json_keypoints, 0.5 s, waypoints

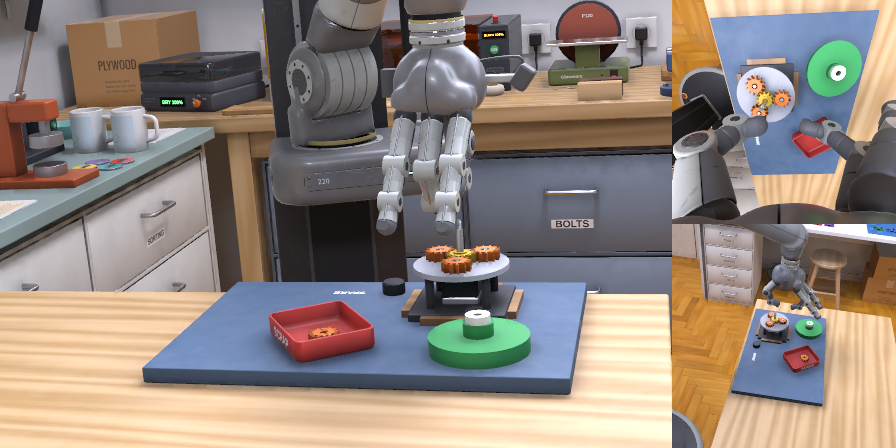R 643 77 151, -1 0 -100, 91 -42 0, 38, tips 0 -32 158, 30 123 158, 0 29 160, -30 124 158. Camera 1838 -117 445, -97 6 -25, 8 99 -8
{"arm": {"points": [643.9, 77.2, 270.8, 616.8, 89.2, 151.0, 669.7, 64.8, 150.7], "thumb": [0.0, -32.1, 157.9], "index": [30.3, 122.8, 158.5], "middle": [0.0, 29.5, 160.0], "ring": [-30.3, 123.7, 157.9]}}

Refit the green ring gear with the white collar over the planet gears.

{"arm": {"points": [745.6, 83.1, 214.9, 718.5, 72.5, 94.9, 773.0, 93.7, 94.9], "thumb": [0.0, -31.9, 158.0], "index": [30.3, 124.8, 157.2], "middle": [0.0, 29.6, 159.9], "ring": [-30.3, 124.6, 157.1]}}
